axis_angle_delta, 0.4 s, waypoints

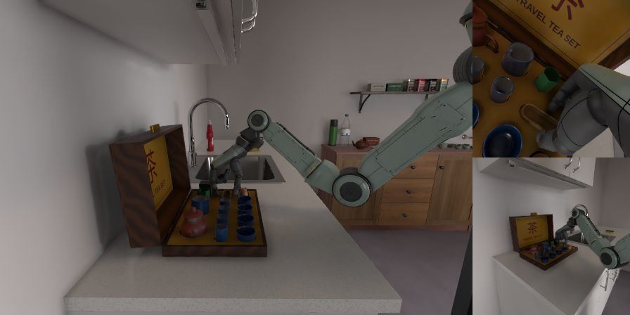R 686 -204 48, -4 1 -100, 100 2 -4, 24, tips 19 27 149, 20 86 150, 8 53 86, -13 49 79. Base. Camera 628 582 354, 3 -97 -23, -100 -3 0

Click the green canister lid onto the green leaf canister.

position: 0.1 -0.2 3.4; gripper: 2.3; thumb: 0.0 0.0 0.0; index: 0.0 0.0 0.0; middle: 0.0 0.0 0.3; ring: 0.0 0.0 0.0
